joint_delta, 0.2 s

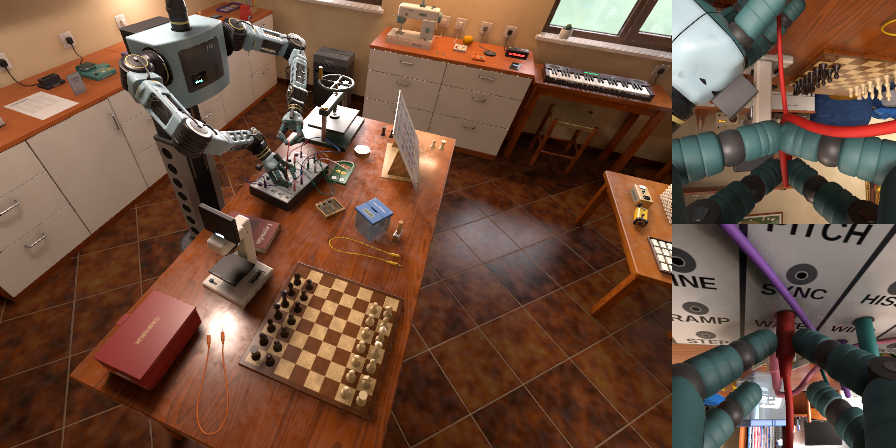R joints 68 20 -116 103 14 -70 18, 464 -18 847, 67 8 -74, -11 99 1, 7, tips 18 -11 130, 19 12 130, -19 22 131, -19 -22 131. L joints 60 57 -88 117 -90 19 62, 447 26 993, 29 -82 -50, 94 33 0, 0, tips 19 4 110, 19 -7 110, -19 -6 129, -19 7 129. Torso joints 779. Base. Camera 1070 -934 1734, -27 64 -72, 90 43 5

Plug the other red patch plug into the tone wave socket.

R498499499495498502500557t500471499i500529499m500510500r500490500 L493451529418588526409500t500492494i500512491m500504499r500496498 B500500500
